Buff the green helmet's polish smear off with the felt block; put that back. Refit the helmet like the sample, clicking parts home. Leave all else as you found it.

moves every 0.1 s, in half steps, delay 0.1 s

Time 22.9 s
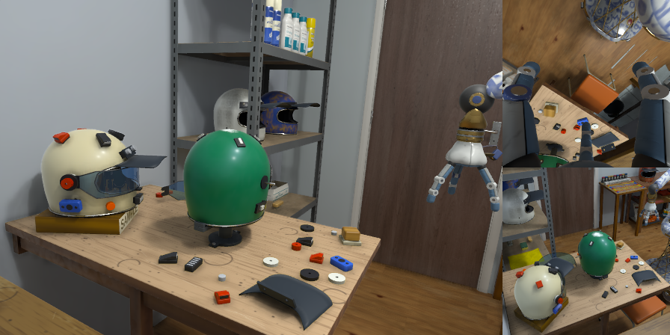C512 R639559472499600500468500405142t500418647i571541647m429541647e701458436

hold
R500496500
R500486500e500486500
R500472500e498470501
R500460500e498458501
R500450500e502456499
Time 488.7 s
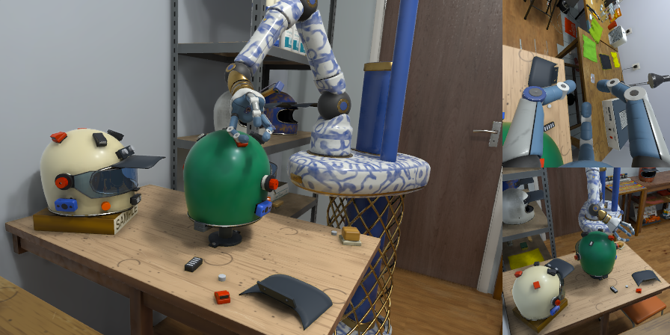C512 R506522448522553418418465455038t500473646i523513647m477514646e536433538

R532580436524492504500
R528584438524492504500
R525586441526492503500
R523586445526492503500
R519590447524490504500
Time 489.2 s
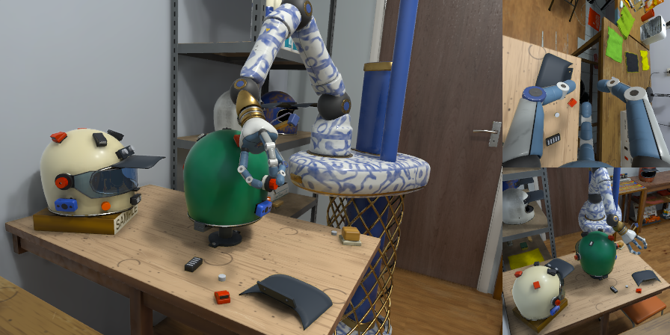C512 R515545431527570434423474442038t500473646i523513647m477514646e530443520

R515592448524490504500
R509594454526490503500e509576416
R504594456527490505500e511586417
R497594461527490505500e522594416
R493588466524490504500e530598424
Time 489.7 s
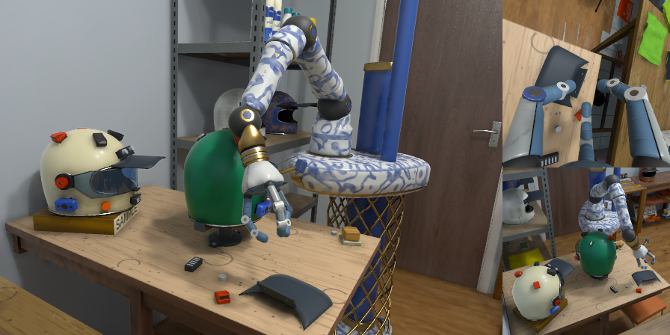C512 R518570418531584455430488430038t500473646i523513647m477514646e531463497

R491566477517492503500e526582443
R493540486511494504500e519554466
R496516495505498502500e512526483
hold
hold
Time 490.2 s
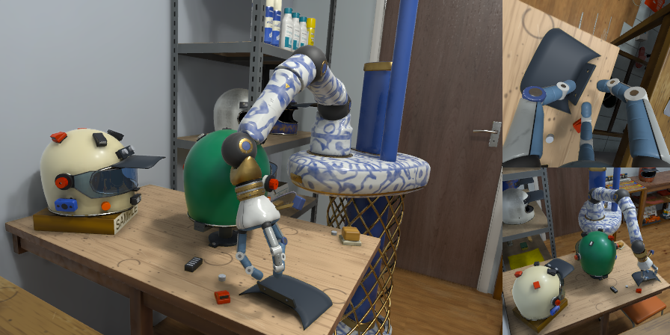C512 R517585413531590470435497424038t500473646i523513647m477514646e537481484

R500498500
hold
hold
R501506497
R501516493
R505530491
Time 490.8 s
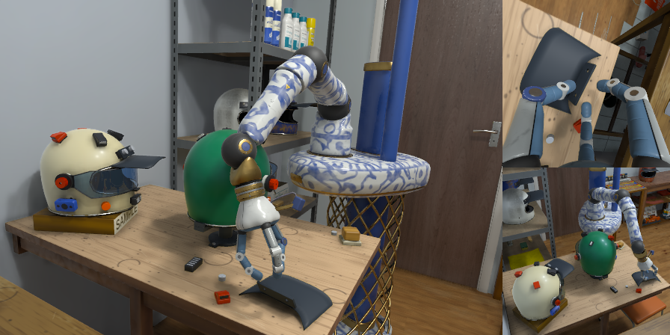C512 R517586413531590470435497424038t500473646i523513647m477514646e537482484

R507540492
R508536494
R508528498
R507516501
R503508501
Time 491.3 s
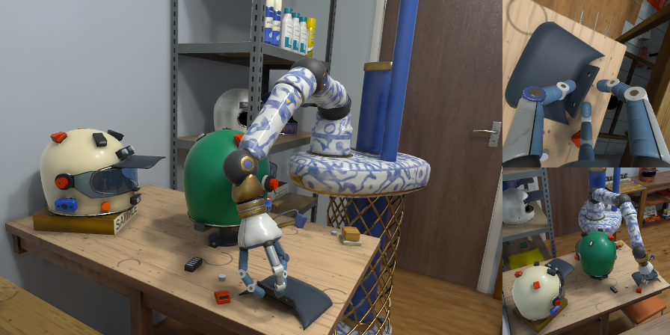C512 R518594411531590470435497424038t500473646i523513647m477514646e537488482

R500504500
hold
hold
hold
Rt500504500i496498500m504498500
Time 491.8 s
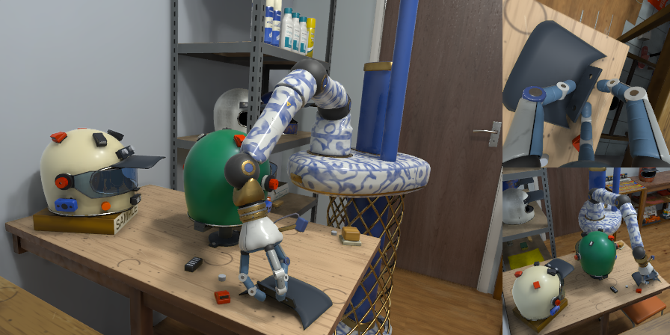C512 R519596411531590470435497424038t500473646i523513647m477514646e537489482

hold
Rt500504500i496498500m504498500
Rt500504500i496497500m504497500
Rt500504500i496497500m504497500
Rt500504500i495497500m504497500
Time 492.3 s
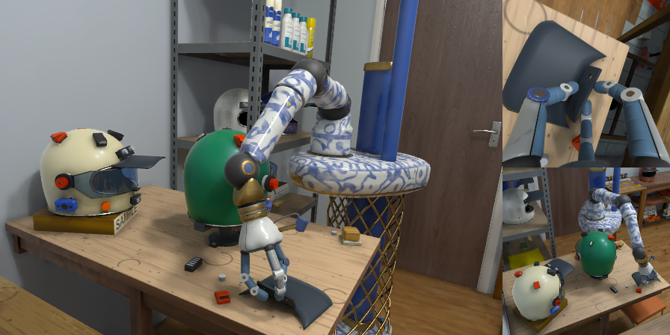C512 R519596411531590470435497424027t500479646i519511647m482511646e537489482

Rt500504500i495497500m504498500
Rt500504500i495497500m504498500
Rt500504500i495497499m504498500
Rt500499500i495497499m504498500
Rt500499500i494497499m504497500
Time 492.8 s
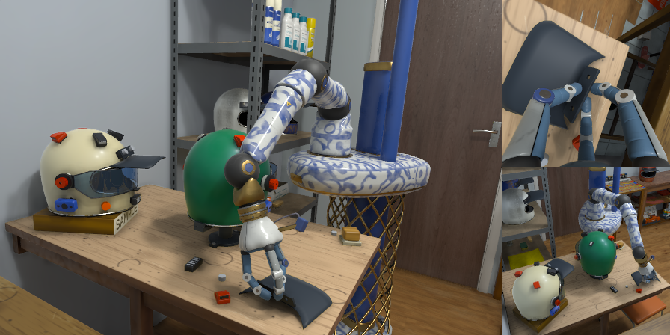C512 R519596411531590470435497424015t500484647i513508647m487508647e537489482

Rm504497500
Ri495497500m504497500
Ri495496500m505498500
Rm505498500
Rt500505498i494495496m505497497
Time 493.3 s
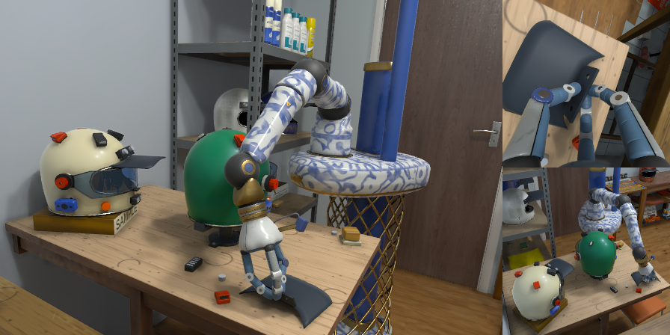C512 R519596411531590470435497424008t500482647i508505648m493504647e537489482

Rt500507497i492495494m506496495
Rt500508497i491494494m507496495
Rm508497496
Rt500508497i490493494m509496495
Rt500508497m510495495
Rt500509497i488492493m510495494
Rt500510496i487491492m511494493
R500496500i486490491m512493492
R500490500t500511495i485490490m513493491
R500480500t500512494i484489489m515492490
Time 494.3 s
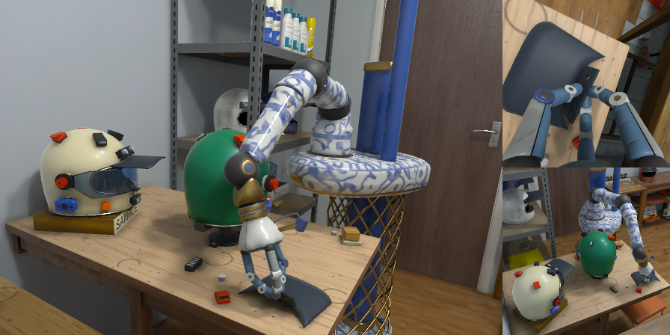C512 R519595411531590470435497424003t500484646i506505647m495502646e537489482

R500466500t500513493i483489488
R500458500t500514493i482489487m517492489
R500452500t500514493i481489487m517491488
R501452502t500515492i480489485m518491487
R502452504499502498500t500516492i479489485m519491487e500464513
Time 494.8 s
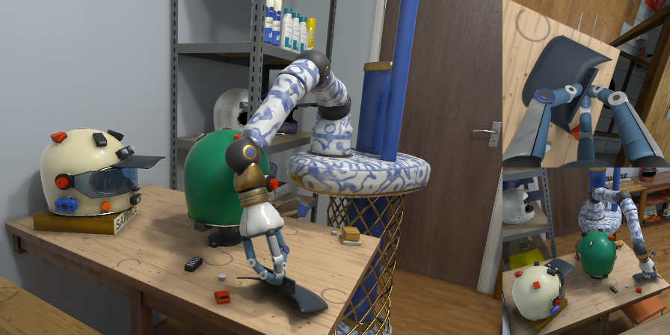C512 R519586411531590470435497424001t500485646i506502646m495501645e539482483

R509454518499502494500t500517491i478489484m519491486
R519456540501504488500t500518490i477489483m520491485
R527458558t500519490i477488482m521490484
R534458570500500500500t500519489i476488481m522489483
R529464566501496506500t500520488i475487480m523489482
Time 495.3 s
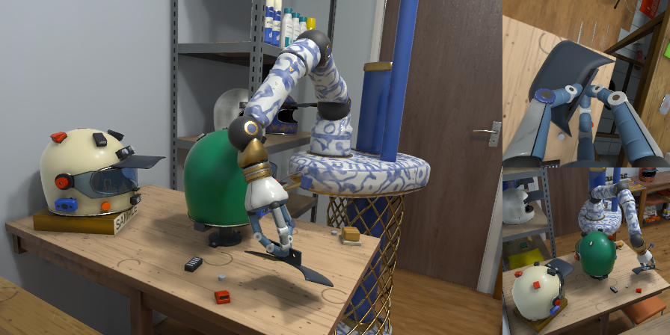C512 R522575418535588469433500426001t500485646i506501646m496500645e539469488

R521474548502496508500t500521488i474487479m524488481
R509486529503496505500i473486478m524488480
Rt500522487i473486477m525487479
Rt500523486i472486476m526487478
Ri471485475m527487477
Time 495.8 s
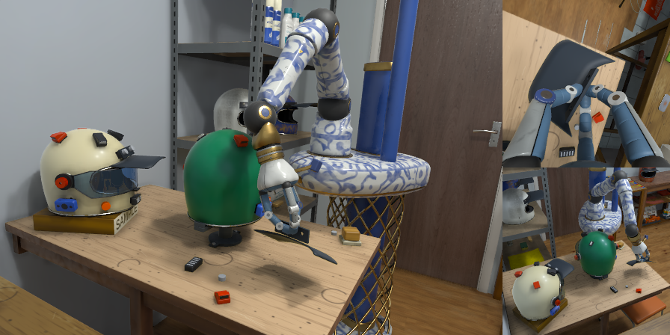C512 R527569429531590469435497424000t500485646i506501646m496500645e544457494

Rt500524485i470485474m527486476
B498501501
B491503505
B481506510
B471509515
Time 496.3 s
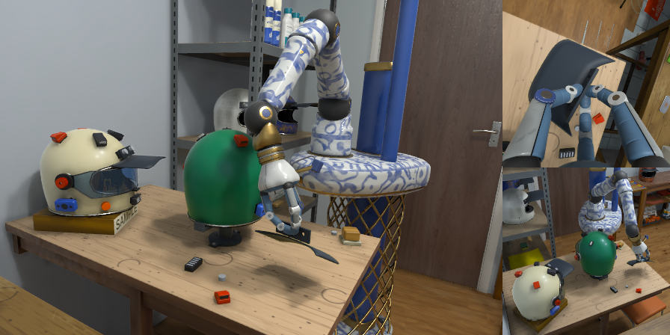C512 R529569429532590470435497424000t500486646i505501646m496500645e546457494

B463512519
B456514522
B452516524
B450516525
B450516525
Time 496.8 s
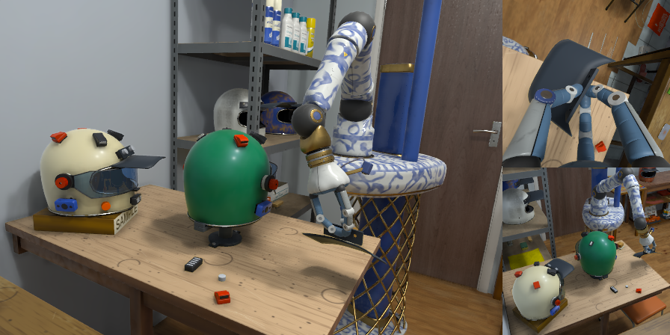C512 R559569430534590472441497419000t500486646i505501646m496500645e571457496

B452515524
B457513521
B463511518
B472509514
B481507510
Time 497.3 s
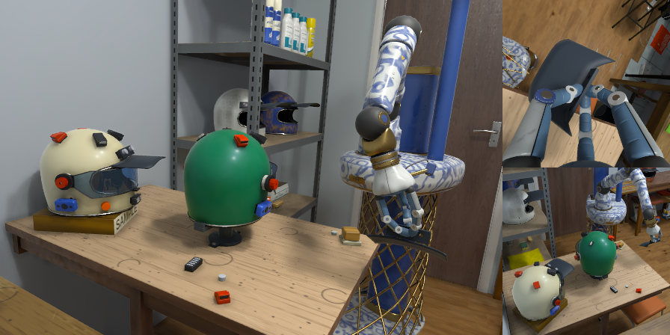C512 R596569435535590475448497415000t500486646i505501646m496500645e602457501

B491503505
hold
hold
hold
hold
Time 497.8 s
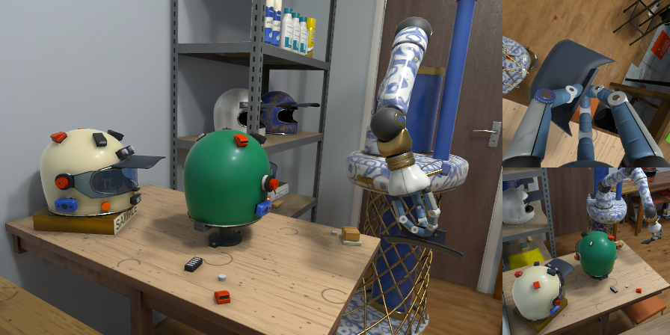C512 R602569436536590476449497414000t500486646i505501646m496500645e608457503

R489498510499500498500
R474496524500500496500
R455496546499500494500
R441494566498498492500
R433494578500498491500
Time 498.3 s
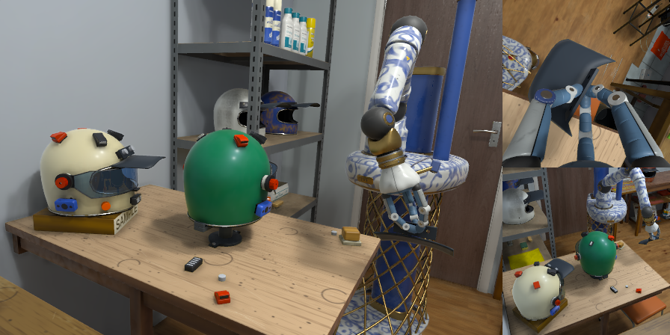C512 R598569441538589475449498414000t500486646i505501646m496500645e604456505

R432496585500498491500
R436498588501498493500e451488537
R437498592500500496500
R439500595500500496500
R441500595503498496500
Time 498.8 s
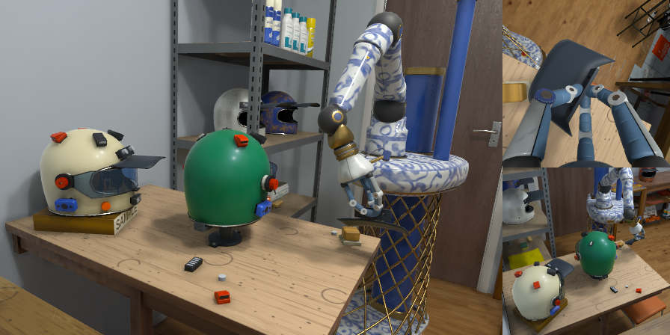C512 R580568464544586475450500413000t500486646i505501646m496500645e591452514

R441500595
R443502594
R445504593
R445506595e461502534
R445506595503500501500e461502534
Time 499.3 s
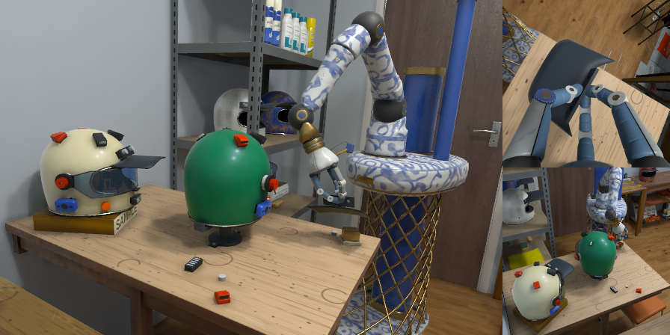C512 R564569489545586476451501413000t500486646i505501646m496500645e582451523

R445508595504500503500e464506531
R445510595504500505500e467508529
R447514594505500506500e469510528
R450520590506500508500
R454524580506500508500
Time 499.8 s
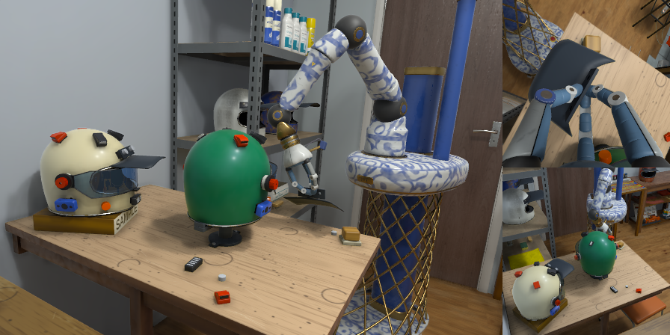C512 R549571514542588478450502413000t500486646i505501646m496500645e572452532

R466520558505500506500
R480514536505500506500
R490508516
hold
hold
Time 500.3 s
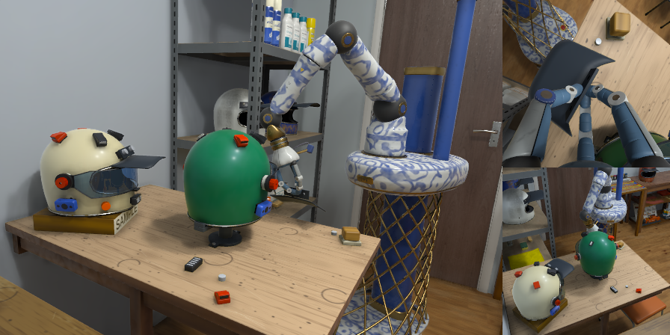C512 R541576528538591481450502413000t500486646i505501646m496500645e567455535

hold
hold
R500502500
R500508500498498501500
R502518499496498502500
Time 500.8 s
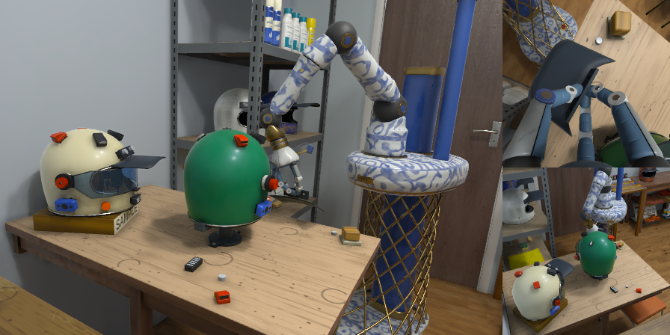C512 R541577528537591481450502413000t500486646i505501646m496500645e567455534

R502528499496498502500
R500532500496498502500
R499532498497496504500
R501534497497496504500
R501534497496498502500
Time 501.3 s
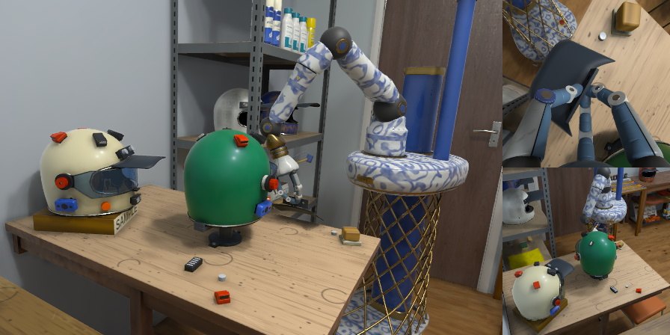C512 R541585528536591479453499412000t500486646i505501646m496500645e564460535

R500534500495498503500e481520511
R500532500495496504500e481518511
R502528499
R501526497498498501500t500523486m528486476
R500522500498500501500
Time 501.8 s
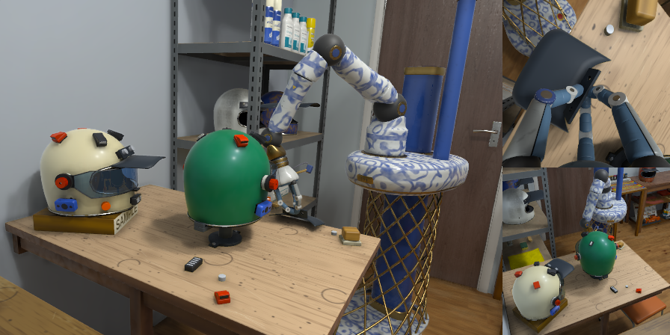C512 R542593527535591478455495411000t500487645i505503646m495501645e559465536

R500516500
R500510500
R500506500
hold
hold
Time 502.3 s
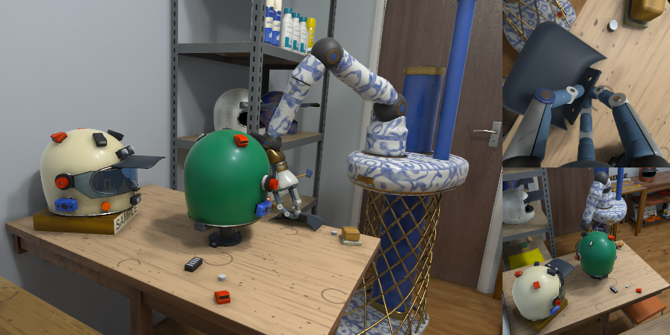C512 R541596527535591477455495411001t500488644i504505646m495503646e558468535

R501504502t500516491i477485481m523487482
R502506504498498501500t500506497i492494495m508495495
Rt500499500i501500500m499500500
Rt500499500m499500500
R500502500498500501500t500498500i501499499m499500499
Rt500497500i502499499m499500499
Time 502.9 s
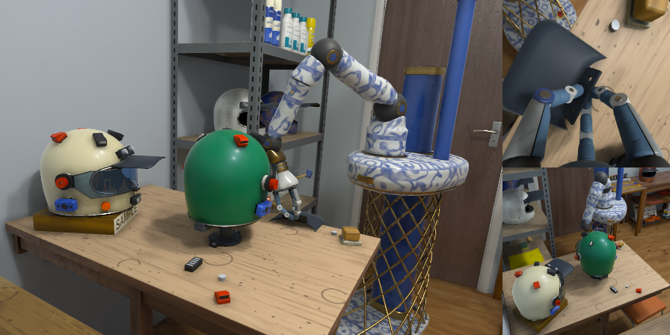C512 R541597527535591477456495410005t500486645i506508647m493504647e557468536

Rt500493500i507502499m495503499
R500498500t500485502i517506499m488507500
R498494501t500485502i519506499m488507501
R498490501t500493501i510503500
R496486500t500501501i502501501
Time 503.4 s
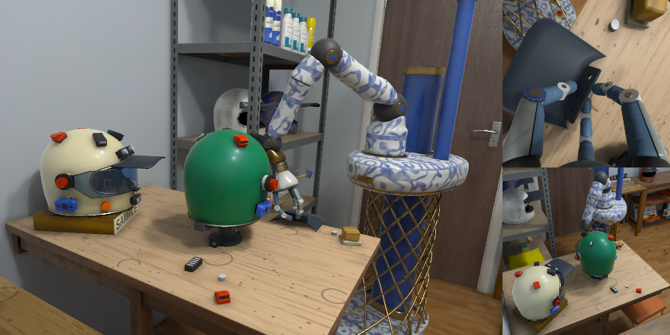C512 R541596527535591477456494411030t500472646i519512646m483509646e557468536

R495482498t500505500i498499501
R492478497t500505500
R491476495
R495484498
hold
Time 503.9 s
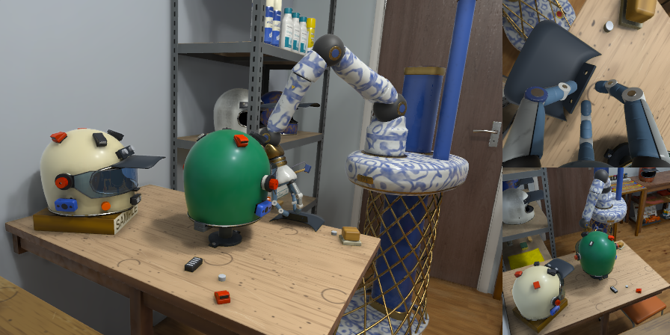C512 R540591527534591477456494411032t500476646i521512647m479511647e559465536

hold
hold
R496498502503502505500
R494496505507506514500
R488490512513510527500
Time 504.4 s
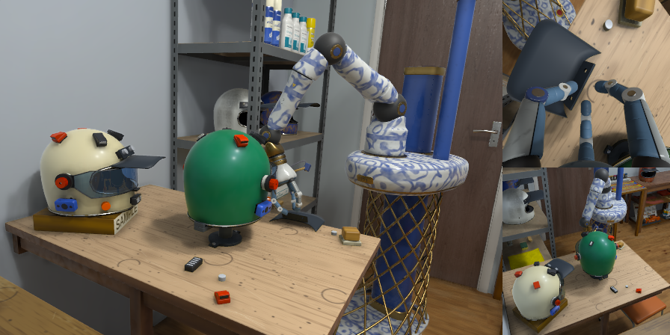C512 R539591527532592478455494411032t500476646i521512647m479511647e560464536

R480484518517512541500
R472476520518514547500e549444501
R467468520517518550500e549444510
R463460520517520550500e545446516
R462452523520520550500
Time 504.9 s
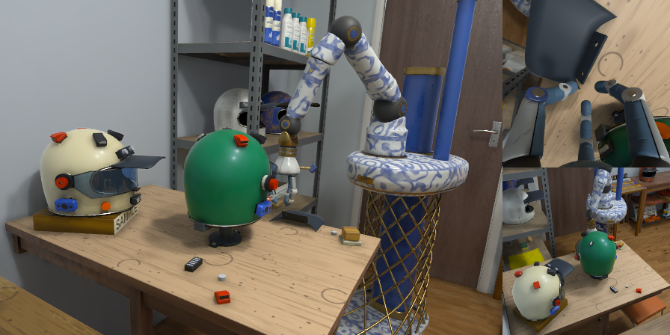C512 R531585532492599490446487417032t500476646i521512647m479511647e571451535

R461446530521524548500
R465442539521528545500
R473442550524532537500e549480472
R482446560527536529500e551492449
R497458563528540518500e534498464
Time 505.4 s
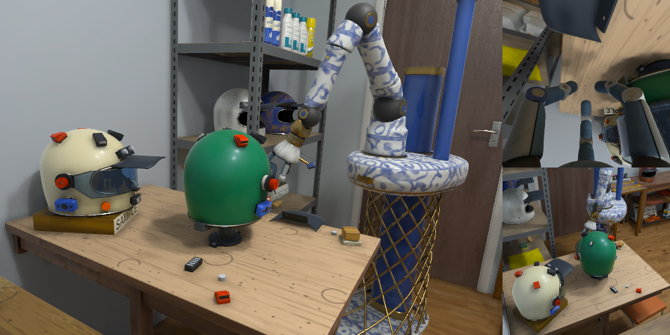C512 R521570544456588516433479429032t500476646i520512647m479511647e582441537

R513472565529544504500
R535486563523546489500
R552500553518546478500
R559512541511544468500
R565520529504542463500
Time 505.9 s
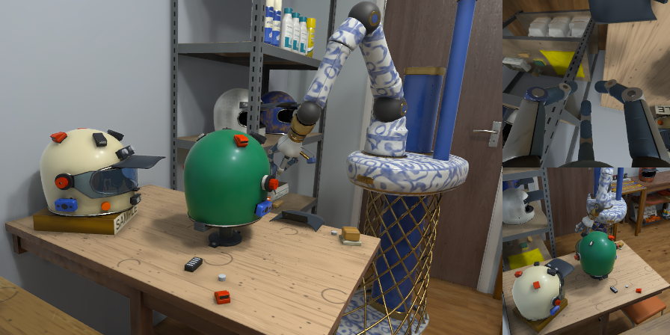C512 R530565561474583549410497457032t500476646i520512647m479511647e584441536

R567524515496540460500
R568524503491540458500
R563524492485538459500
R558522483480536458500
R553520477477536460500
